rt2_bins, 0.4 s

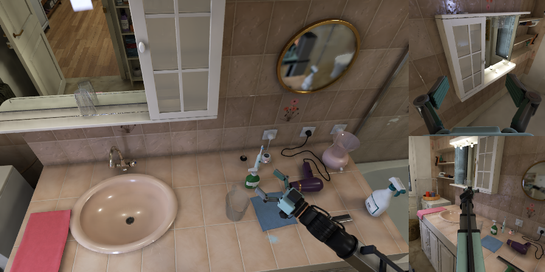R 660 -499 1362, 63 -77 10, 78 63 -1, 96. Base. Camera 933 -5 2132, -7 -68 -73, -100 9 2

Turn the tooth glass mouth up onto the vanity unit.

0 128 128 128 128 128 128 0 172 129 121
